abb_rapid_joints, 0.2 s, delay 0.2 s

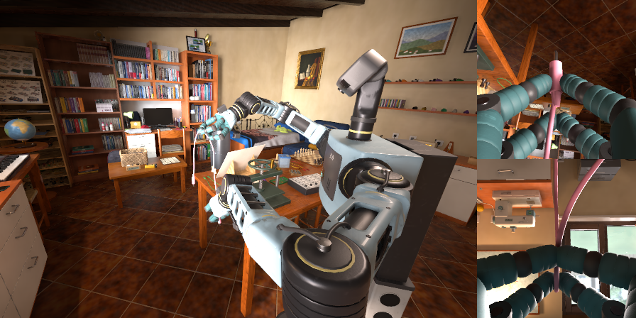R joints 116 40 -92 107 84 -44 -57, 558 17 1301, 61 61 -50, -71 71 0, 0, tips 19 -4 110, 19 6 109, -19 7 129, -19 -7 129. L joints 88 63 -95 126 -105 46 115, 480 99 1053, 39 -52 -76, 70 70 -12, 5, tips 19 10 131, 19 -11 131, -19 -5 130, -19 5 130. Torso joints 772. Base. Camera 299 664 1457, 19 -93 -33, -98 -21 4
T_ROB_R: MoveAbsJ [116.0,40.3,-91.8,106.9,84.3,-44.1,-56.6], vmax, fine, tool0;
T_ROB_R: g_MoveTo 0.0;
T_ROB_R: Set_thumb [18.6,-4.3,109.7];
T_ROB_R: Set_index [18.6,6.0,109.1];
T_ROB_R: Set_middle [-18.6,6.6,129.3];
T_ROB_R: Set_ring [-18.6,-6.5,129.4];
T_ROB_L: MoveAbsJ [88.0,62.6,-94.8,125.7,-104.9,45.5,115.3], vmax, fine, tool0;
T_ROB_L: g_MoveTo 4.5;
T_ROB_L: Set_thumb [19.0,9.8,131.0];
T_ROB_L: Set_index [18.6,-11.0,131.2];
T_ROB_L: Set_middle [-18.6,-5.2,129.7];
T_ROB_L: Set_ring [-18.6,5.3,129.6];
Set_torso [772.5];
Set_base [0.0,0.0,0.0];

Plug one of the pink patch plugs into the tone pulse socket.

T_ROB_R: Set_thumb [18.6,9.8,96.6];
T_ROB_R: Set_index [18.6,-14.6,87.5];
T_ROB_R: Set_middle [-18.6,2.7,127.7];
T_ROB_R: Set_ring [-18.6,-2.7,127.8];
T_ROB_L: g_MoveTo 0.0;
T_ROB_L: Set_thumb [19.0,-3.2,125.0];
T_ROB_L: Set_index [17.6,12.1,119.2];
T_ROB_L: Set_middle [-18.6,11.3,120.5];
T_ROB_L: Set_ring [-18.6,-11.2,120.4];
Set_base [-59.2,-50.8,-2.3];
